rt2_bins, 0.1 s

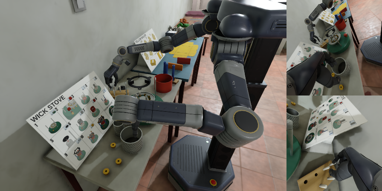R 670 -25 117, 0 0 -100, 66 75 0, 9, tips 15 30 124, 15 64 126, 6 44 74, -10 40 66, -22 39 59. L 404 400 204, 0 0 -100, -25 97 0, 39, tips 15 -20 124, 23 -73 126, 6 -74 126, -10 -40 65, -21 -39 60. Base. Camera 265 828 700, 18 -78 -59, -98 -20 -4

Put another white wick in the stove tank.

0 128 128 120 128 128 128 232 128 128 128 128 128 128 128 128 128 128 128 128 128 128 128 128 128 128 128 128 128 151 128 128 128 128 128 128 128 128 128 128 128 128 128 128 128 128 128 128
